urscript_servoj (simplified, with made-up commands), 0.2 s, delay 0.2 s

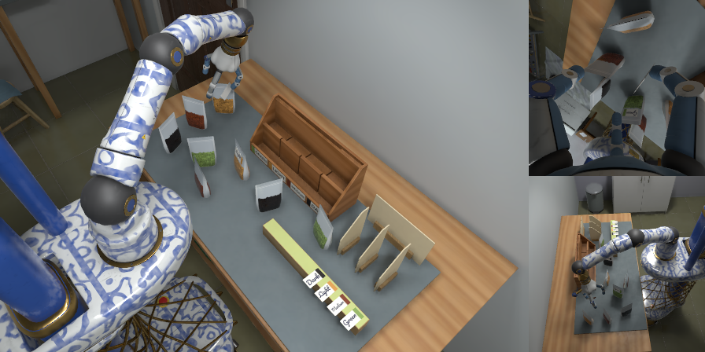R joints -30 56 -16 57 35 79 98, 569 306 213, -23 30 -93, -2 -95 -30, 103, tips 0 -59 147, 51 30 147, -53 30 147. Torso joints 567. Base. Camera -20 -586 1078, 41 46 -79, 74 -67 0
servoj([-0.5181, 0.9698, -0.2838, 0.9947, 0.6142, 1.3703, 1.7156])
rq_move(70)
set_thumb([0.000, -0.059, 0.147])
set_index([0.051, 0.030, 0.147])
set_middle([-0.053, 0.030, 0.147])
set_torso([0.567])
set_base([0.000, 0.000, 0.0000])

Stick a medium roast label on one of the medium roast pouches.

servoj([-0.5178, 0.9688, -0.2839, 0.9963, 0.6140, 1.3702, 1.7148])
rq_move(72)
set_thumb([0.000, -0.058, 0.147])
set_index([0.051, 0.030, 0.146])
set_middle([-0.051, 0.029, 0.147])
set_base([0.017, 0.024, 0.0003])
